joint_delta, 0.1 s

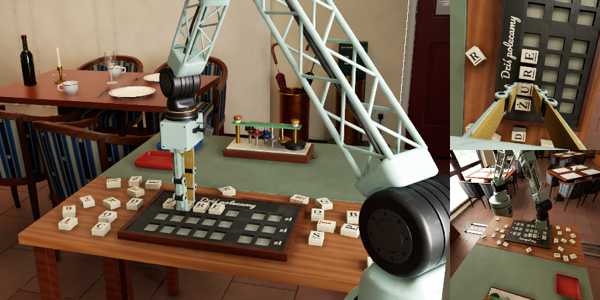R joints 39 41 103 0 35 -39, 629 -486 45, 0 0 -100, 1 100 0, 43. Torso joints 12. Base. Camera 79 854 690, 29 -90 -33, -95 -30 -2

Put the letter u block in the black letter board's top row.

R500500500501500500513
